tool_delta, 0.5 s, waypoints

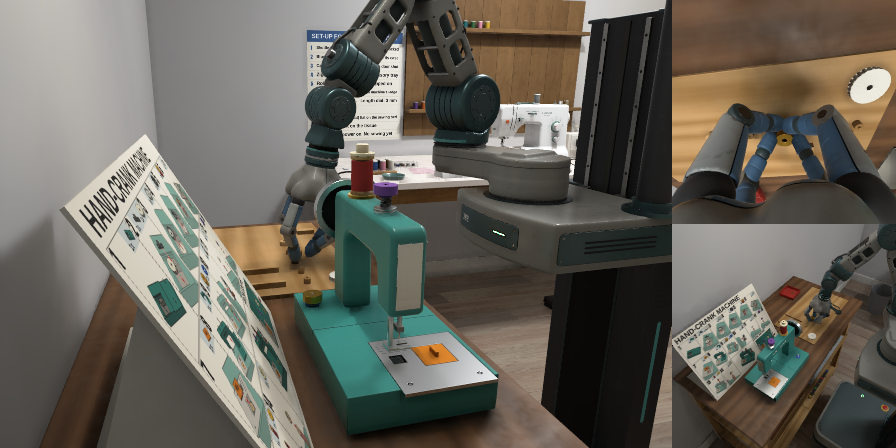R -55 291 908, -17 98 -3, -58 -12 -81, 21, tips 0 -12 153, 9 0 151, 0 28 158, -26 0 158. Base. Camera 324, 0 26 97, 100 0 0

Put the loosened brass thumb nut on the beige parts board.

R500503498500500500485t500502499i497500498m500478491r522500490 B500500500
